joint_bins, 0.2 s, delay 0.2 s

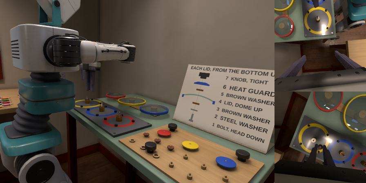R joints 91 -7 -83 93 92 -97 86, 318 111 103, -1 -1 -100, 25 -97 1, 23. L joints 89 90 -75 120 106 -98 -58, 329 377 135, 0 -17 -99, -100 0 0, 128. Torso joints 362. Base. Camera -190 -850 308, 67 71 -19, 73 -68 4

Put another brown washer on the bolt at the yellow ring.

128 123 128 122 127 128 126 38 128 128 128 128 128 128 128 255 128 128 128 128
